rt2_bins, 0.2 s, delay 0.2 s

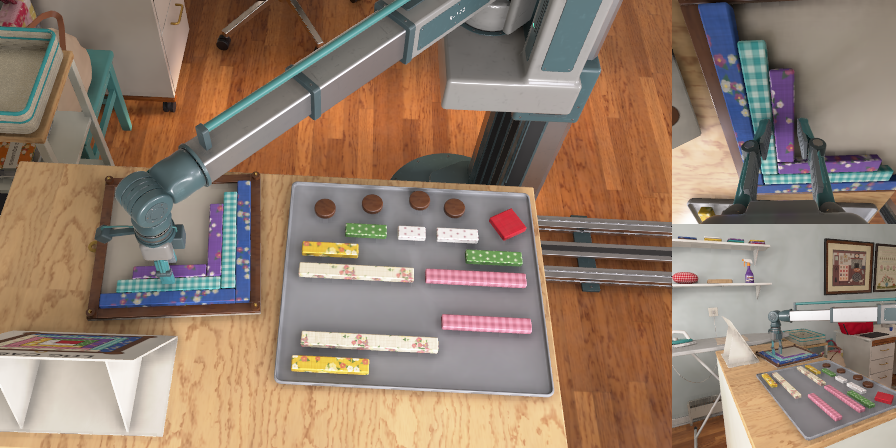R 680 614 35, 0 0 -100, 9 -100 0, 34. Camera 373 1256 1220, -1 -54 -84, -100 -3 3

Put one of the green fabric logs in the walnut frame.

0 124 128 139 128 128 128 144
